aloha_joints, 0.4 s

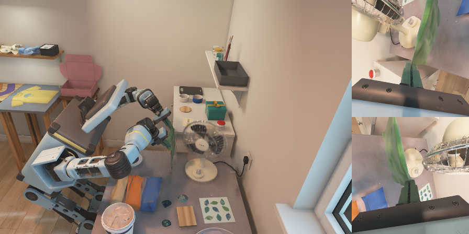R joints 146 17 -91 98 -108 75 -8, 601 18 228, 63 19 -75, 76 0 64, 3. L joints 137 53 -80 112 -105 75 -33, 604 217 228, 63 -19 -76, -77 0 -64, 3. Torso joints 266. Base. Camera 631 -1145 1129, 0 86 -52, 100 3 6
[2.384, 0.929, -1.396, 1.952, -1.827, 1.305, -0.579, 0.02, 2.543, 0.297, -1.591, 1.712, -1.891, 1.309, -0.148, 0.02, 0.266, 0.000, 0.000, 0.000]

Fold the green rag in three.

[2.384, 0.929, -1.396, 1.952, -1.827, 1.305, -0.579, 0.04, 2.544, 0.297, -1.592, 1.712, -1.892, 1.309, -0.148, 0.03, 0.266, 0.000, 0.000, 0.000]
